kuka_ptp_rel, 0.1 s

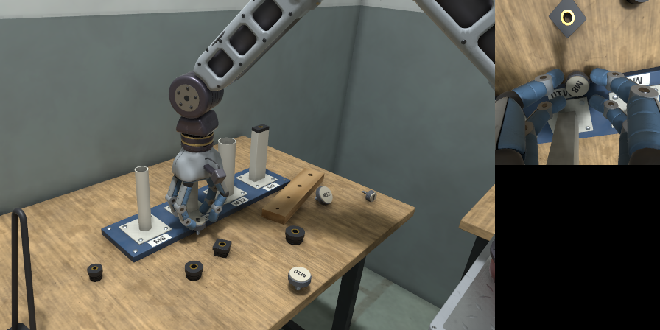R joints -24 44 94 0 42 -55, 850 247 808, -1 0 -100, 18 98 0, 30, tips 19 -23 146, 18 23 147, -18 23 147, -18 -23 147. Torso joints 357. Base. Camera 318 695 1261, 60 -67 -44, -72 -69 6

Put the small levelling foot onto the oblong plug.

PTP_REL {A1 0.00, A2 0.32, A3 0.04, A4 0.00, A5 -0.37, A6 0.00}
GRIP(26.0)
SET_thumb({thumb_x 0.0, thumb_y 3.1, thumb_z 0.0})
SET_index({index_x 0.0, index_y -3.3, index_z 0.1})
SET_middle({middle_x 0.0, middle_y -2.6, middle_z 0.0})
SET_ring({ring_x 0.0, ring_y 2.6, ring_z 0.0})
